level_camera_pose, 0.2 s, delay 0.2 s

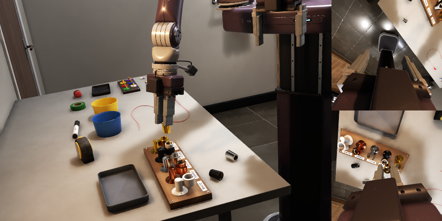R -52 373 913, -15 97 -17, -71 1 71, 22. L 259 197 914, 0 100 0, -79 0 61, 94. Camera 1394, -4 35 93, 99 13 0
R487593478485597483429501571022 L565549478500600500421500561094

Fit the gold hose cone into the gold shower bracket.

R484599489485598484429501571000 L565549479500600500421500561094
